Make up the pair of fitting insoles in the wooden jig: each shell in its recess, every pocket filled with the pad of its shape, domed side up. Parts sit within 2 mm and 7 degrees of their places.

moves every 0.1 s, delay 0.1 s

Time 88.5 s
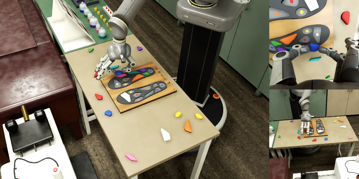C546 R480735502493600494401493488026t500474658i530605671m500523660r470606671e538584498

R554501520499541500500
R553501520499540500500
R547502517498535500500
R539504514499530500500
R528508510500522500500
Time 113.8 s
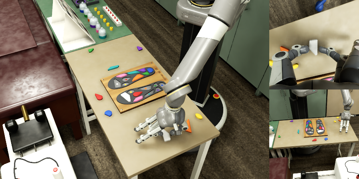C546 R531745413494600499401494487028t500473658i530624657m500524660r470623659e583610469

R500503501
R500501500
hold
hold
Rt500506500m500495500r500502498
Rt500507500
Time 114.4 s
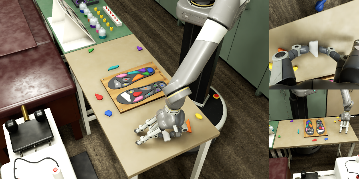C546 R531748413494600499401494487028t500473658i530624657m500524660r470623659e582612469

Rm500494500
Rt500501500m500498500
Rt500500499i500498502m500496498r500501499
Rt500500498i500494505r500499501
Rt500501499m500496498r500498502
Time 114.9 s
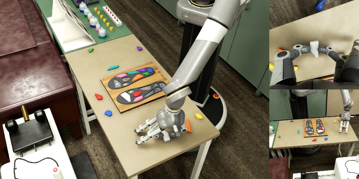C546 R531748413494600499401494487021t500476658i530624658m500521661r470621660e582612469

Rt500502499i500495504
Ri500495504r500498501
Ri500495504
hold
R500499500i500497502m500496498r500495504
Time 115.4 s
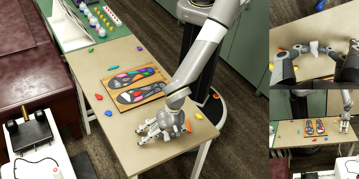C546 R531748413494600499401494487021t500476658i530615665m500521660r470618662e582612469

R500492500t500503499i500497502r500493505
R499484502i500496503r500492506
R494480509i500495503m500496498r500494504
R488480517r500494503
R480482527
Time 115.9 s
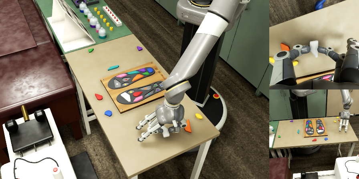C546 R529741416494600499401494487020t500477658i530610669m500520660r470610668e582607471

R474485536499500499500i500497502r500497502
R469489543
R466493547e476480514
R465497548500501500500e473483514
R465499549e469484516
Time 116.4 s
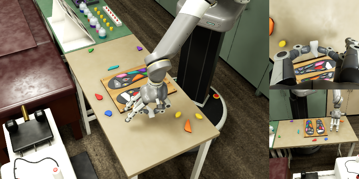C546 R513735438494600497401494487020t500477658i530606671m500520660r470606671e572593478

R465499549499501500500e467486517
R465500549e465488519
R466500548e464489521
R466500549499501499500e464491522
R465499549
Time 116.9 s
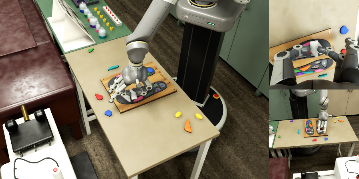C546 R494735464494600496401494488020t500477658i530606671m500520660r470606671e553586488

R466500548499501500500
R470501542
R475502535
R482506525500500500500
R488510516
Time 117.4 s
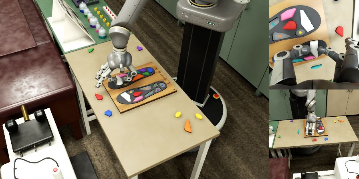C546 R477736487495600494401494489020t500477658i530606671m500520660r470606671e535583501

R494511509
R498510503
R500508500
R500505499
R500502500
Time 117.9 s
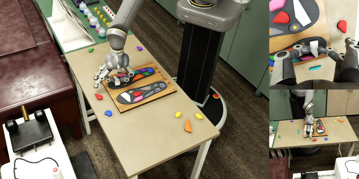C546 R475741490495600494401494489020t500477658i530606671m500520660r470606671e528587503

R500501500499500500500
hold
hold
R501500500
hold
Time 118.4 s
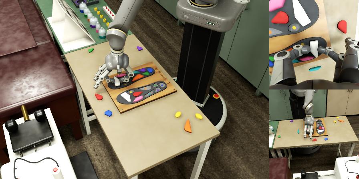C546 R475742490495600493401494489020t500477658i530606671m500520660r470606671e527587503

hold
hold
R500503500498500500500
R500506501497500499500
R500505502498500499500
R500503500
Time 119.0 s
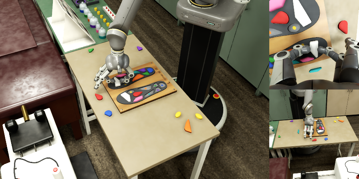C546 R475743491496600491401495489020t500477658i530606671m500520660r470606671e525587505

R501502500
R500502501
R500502501503500501500
R500502500506500501500m500497499
Rt500501500m500499500
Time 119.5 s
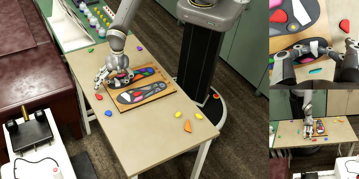C546 R475744491495600492401495489020t500477658i530606671m500520660r470606671e525588504

Rt500499500m500501500
Rt500497500m500502500
R500500500t500496500m500504500
Ri500503498m500504500r500503498
Ri500511493r500511493
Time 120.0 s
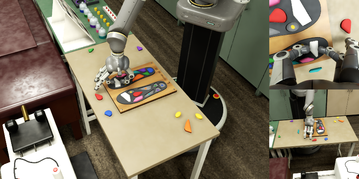C546 R475745491495600496401495489022t500475658i530606671m500521660r470606671e527590501

Ri500514490r500514490
Ri500513490r500513490
Ri500509493r500509493
Ri500506495r500506495
Ri500504497
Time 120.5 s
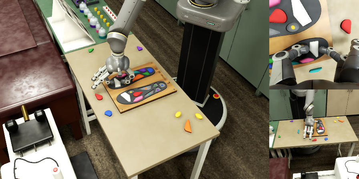C546 R475745491495600496401494489028t500473658i530621660m500525660r470621660e527590501

hold
R500499500t500505500m500495500r500501499
R500492500
R499484501t500505500m500495500
R495480508502499500500t500504500i500501499m500494500
R491481517503498500500m500495500
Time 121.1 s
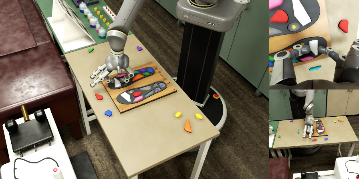C546 R475741491495600496401494489020t500477658i530624658m500520660r470625657e529587501

R484486527504497501500t500503500m500495500
R478493537505496501500t500504499m500494499
R474498543506496501500t500504499m500495499
R472500547507496501500t500504500m500495500
R472500548507495501500t500504500m500495500e485509505
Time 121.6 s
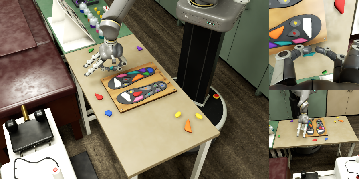C546 R465735508493600504402494482008t500481658i530623659m500513660r470625657e527585505

R472499549507495502500t500504500m500495500
R472500549507495502500t500505500
R472500548507495502500t500505499m500498500
R471500548507495503500t500505499
R472500548507495503500t500500499
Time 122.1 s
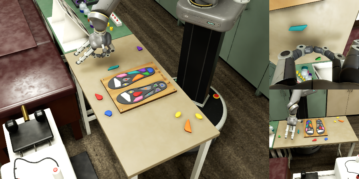C546 R451735532490599514404494473000t500486658i530623659m500507660r470625657e517590511

R472500548507495503500t500501498i500499500m500496498r500496503
R473500548507495503500i500497502r500494505
R475503543506496503500t500502499i500496503r500493506
R480507535505496503500i500499501r500493505
R486510525504497502500i500501499r500492506
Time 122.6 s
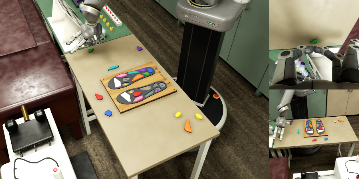C546 R435735559484595525407494463000t500487658i530617663m500507660r470621660e507597519

R491511516502498502500
R495510508r500496503
R498508503i500498501
R500505499i500496503r500498501
Rt500501499i500495503m500498499
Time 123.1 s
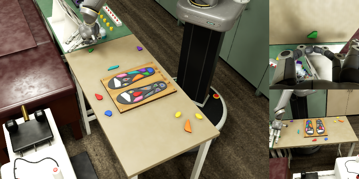C546 R429741569480594529409493459000t500487658i530617664m500507660r470612667e502602523

R501501499i500496503
hold
R500500500
hold
R500501500
R500507500
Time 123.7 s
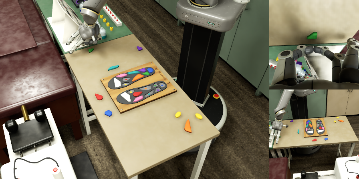C546 R429742569480594529409493459000t500487658i530611668m500507660r470610668e502602523

R501513500
R501514500
R500511500501500500500
R500506499
R502503496
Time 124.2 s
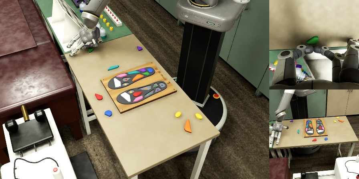C546 R429747569480594529409493459000t500487658i530611668m500507660r470610668e500607522

R505502488i500499500
R509501480
R511501475i500498501
R511501476t500504498i500499501m500494497r500501499
R510501477t500510494i500498501m500485490r500500501
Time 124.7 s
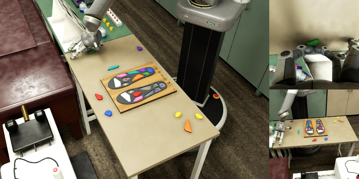C546 R432748562479593529409492460000t500487658i530612667m500507660r470610668e503606517

R511501476t500516490i500493504m500477483r500496503
R511501476i500492505m500477483r500492505
R510501476i500492505m500477483r500493504
R510502476t500515491i500492505r500493504
R511501477i500492505r500493504e513504481
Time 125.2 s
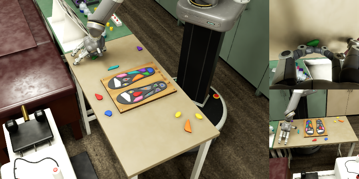C546 R437747550479593529409492460000t500489657i530610668m500505659r470606671e509605508

R507496486i500492505r500493503e511501487
R503491494500500498500t500514491i500494503m500477484r500496502e507497494
R501485499499506498500t500508494i500501499m500485489r500505497e505494498
R500481499498513498500t500496499i500514491m500502498r500519489e505494498
R500482499496521498500t500488501i500520487m500515501r500521487e502498499
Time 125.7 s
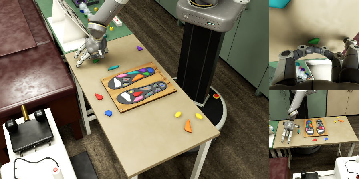C546 R440743543481594529407492464000t500489657i530602672m500505659r470598675e515604503

R500485499494528498500t500488502i500518487m500516502r500518487e499502500
R500488499492534499500r500512490e496505501
R501490498491537500500t500495501e495503503
R501494498491537502500i500503497
R501498499492538503500i500504496
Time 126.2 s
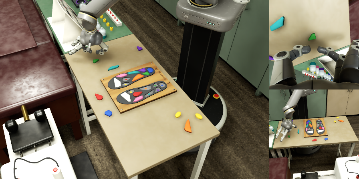C546 R441736542497597522402493519020t500477658i530622660m500521660r470623658e514604503

R502502499492538504500
R502505499493537505500
R502507499494532505500
R502508498495527505500
R501509499497520504500
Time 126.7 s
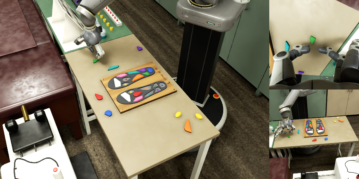C546 R442737541500600509439493579022t500476658i530622660m500521660r470624657e512606504

R501511500499513503500
R501509500500506502500
R500505500
R500501500
hold
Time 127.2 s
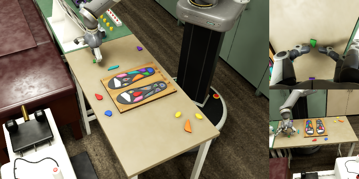C546 R442741540497600506459493591022t500476658i530622660m500521660r470624657e512609502

hold
R499502499499506500500
R498505498499512500500
R498506498500512500500
R499506499500509500500
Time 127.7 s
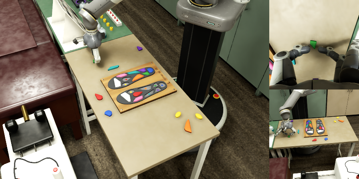C546 R442743540498600506469494595022t500476658i530622660m500521660r470624657e512611502

R499509500500505500500
R500512500
R500510500
R500505500
hold
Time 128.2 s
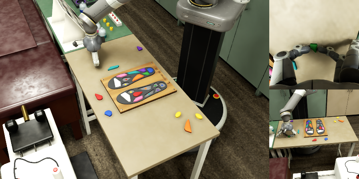C546 R442748539499600506475494597022t500476658i530622660m500521660r470624657e510615501

hold
hold
Rt500506500i500503497m500495500
hold
Rm500495500
Rt500501500m500498500
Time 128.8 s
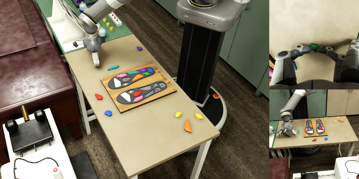C546 R442748539498600506475494597016t500479658i530621660m500519660r470624657e510616501

Rt500500499i500502498m500497498r500498502
Ri500500499r500495504
Rt500501499i500499501m500496498r500494505
Rr500494505
Ri500501499r500495504
Rt500502499r500495504
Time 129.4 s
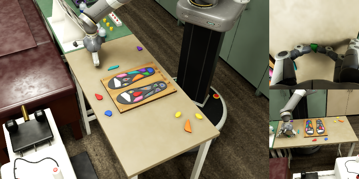C546 R442748540498600506475494597015t500479658i530618663m500518660r470619662e510616501

hold
R500496500i500497502m500496498r500496503
R500488500t500503498i500494504r500495504
R503481498500496500500i500493505r500494504e508488497
R509479494500489500500i500493505r500495503
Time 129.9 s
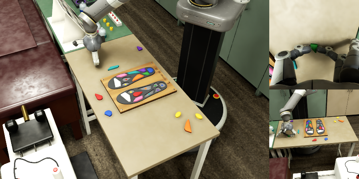C546 R442746539498600506475494597015t500479658i530616664m500518660r470613666e511614501

R518482489500480500500i500493505m500495498
R524484485500471501500r500497502
R530488482499464501500
R534491479499460500500
R536495479499457500500
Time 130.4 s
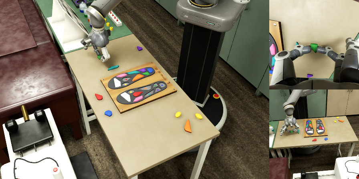C546 R452736533494600504436494576015t500479658i530607670m500518660r470607670e520597502

R536498478499457500500
R536499478499457500500
R536500478499456499500
R535500478499456499500
R535500478498457499500
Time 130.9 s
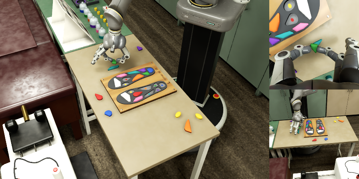C546 R470735522493600497401493512015t500479658i530607671m500518660r470606671e525580514

R536500478498457498500
R536500478499457498500
R535500478499457499500e504494506
R535500478498457498500e504495502
R535500478499457498500e505497499
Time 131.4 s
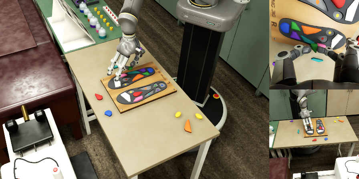C546 R492735508500600492431494428015t500479658i530607671m500518660r470606671e527574522

R535500477499457498500e507498495
R536500477500457498500e508499491
R536500477500457498500e510500488
R533501479500460498500
R528502482500465498500
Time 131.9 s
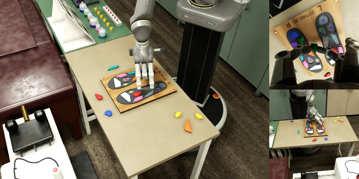C546 R512735496510599495508494401015t500479658i530607671m500518660r470606671e531573518

R522505485500473499500
R515509490500482499500
R509511494500489499500
R503510498
R501508500
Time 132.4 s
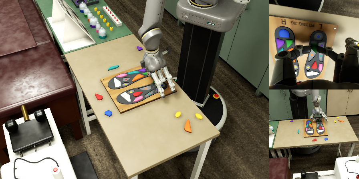C546 R523739489513599501552494415015t500479658i530607671m500518660r470606671e533576511

R500506500
R500504500
R500502500
R500501500
hold
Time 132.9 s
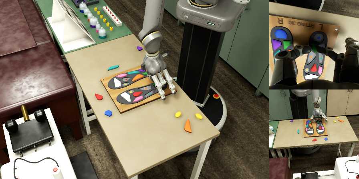C546 R523742489513599500553494415015t500479658i530607671m500518660r470606671e531578510

hold
hold
R499503500501500501500
R499506500501501502500
R500505499
R500503500
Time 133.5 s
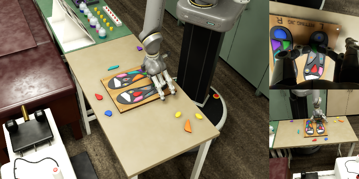C546 R523743489511599501552495415015t500479658i530607671m500518660r470606671e532579508

R499502500
R499502499
R500502500497500505500
R501502501495500509500t500502499m500496498
R501501501496500507500t500501500m500499500
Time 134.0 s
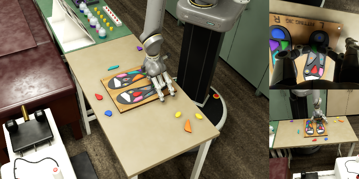C546 R523745489508600499552495415015t500479658i530607671m500518660r470606671e532580508

R501500500t500499500m500501500
Rt500498500m500502500
Rt500496500m500504500
Rt500497500i500507496r500507495
Ri500512491r500513491
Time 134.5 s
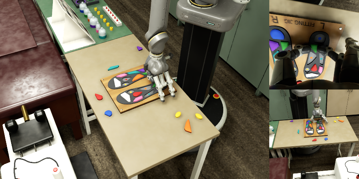C546 R523745489502600496552495415018t500478658i530607671m500519660r470606671e533579508

Ri500512491r500515489
Ri500510492r500512491
Ri500508494r500507494
Rr500504496
Ri500503498
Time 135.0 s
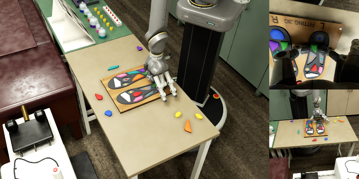C546 R523745489502600496552495415022t500476658i530620661m500522661r470621660e533579508

hold
R500499500t500501500m500499499r500501499
R500492500
R501484499500499500500m500499500r500501500
R504480492500498500500
